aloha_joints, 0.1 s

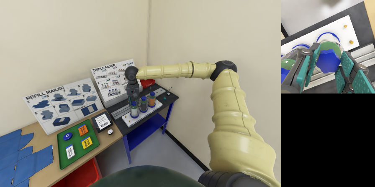R joints 104 45 81 120 99 86 -87, 623 -118 981, 0 0 -100, 33 94 0, 39. Torso joints 605. Base. Head -16 39. Camera 132 -25 1465, 75 -22 -63, -28 -96 0
[1.817, 0.790, 1.408, 2.091, 1.726, 1.498, -1.524, 0.34, 0.605, 0.000, 0.000, 0.000, -0.286, 0.679]

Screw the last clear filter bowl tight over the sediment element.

[1.838, 0.786, 1.381, 2.089, 1.734, 1.480, -1.100, 0.23, 0.605, 0.000, 0.000, 0.000, -0.286, 0.679]
